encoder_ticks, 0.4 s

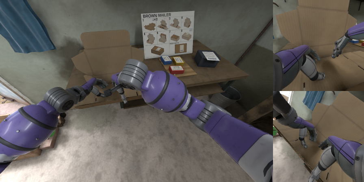R joints 76 22 -52 117 23 -91 44, 518 0 880, 10 3 -99, 95 30 11, 96, tips 14 -18 121, 21 103 125, 4 103 125, -13 104 122. L joints 62 41 -43 107 35 -42 59, 578 75 842, 19 -58 -79, -97 -1 -22, 48, tips 17 -18 124, 22 -78 125, -2 -82 128, -13 -80 122. Torso joints 367. Base. Camera 179 -16 1246, 66 -13 -74, -19 -98 0
2910,2293,1460,3376,2304,1010,2543,96,14,-18,121,21,103,125,4,103,125,-13,104,122,2756,2519,1556,3268,2452,1568,2719,48,17,-18,124,22,-78,125,-2,-82,128,-13,-80,122,367,0,0,2048

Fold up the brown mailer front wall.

2974,2236,1475,3209,2421,986,2463,85,15,3,127,21,103,125,4,103,125,-13,104,122,2751,2516,1549,3254,2452,1575,2710,56,0,-9,123,22,-79,126,-2,-83,128,-13,-77,122,367,0,0,2048
